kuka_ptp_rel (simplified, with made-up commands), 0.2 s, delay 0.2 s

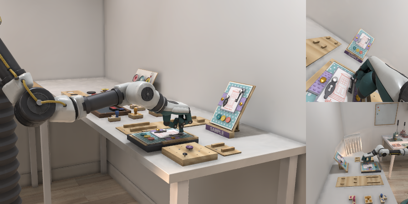R joints 18 26 81 18 -40 13, 594 -429 43, 37 0 -93, 91 -22 36, 0, tips 21 44 80, 17 48 124, 6 44 74, -10 40 66, -22 38 60. Torso joints 355. Base. Camera -246 -1261 379, 64 74 -20, 76 -65 1

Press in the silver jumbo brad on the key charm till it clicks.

PTP_REL {A1 0.31, A2 -0.23, A3 -1.24, A4 0.29, A5 0.85, A6 -0.63}
